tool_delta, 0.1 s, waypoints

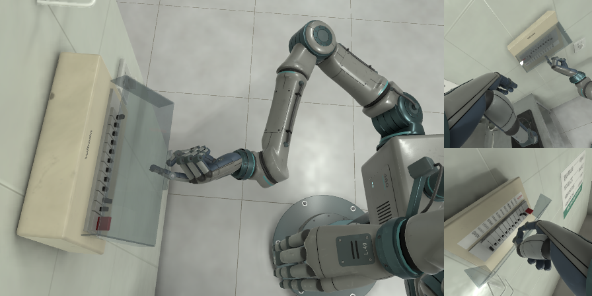R -87 781 290, -68 -50 53, -54 -16 -83, 0, tips 33 78 94, 29 111 115, 5 29 74, -8 26 69, -19 29 64. L 139 610 67, 0 100 0, 100 0 5, 93, tips 15 10 122, 21 -103 119, 4 -105 123, -13 -106 119, -28 -102 98. Camera 2183, 1 94 34, 100 -1 0

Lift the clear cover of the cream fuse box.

R457496503500500500500t500500500i498499500m500500500r500500500l501500501 L500500500500500500500
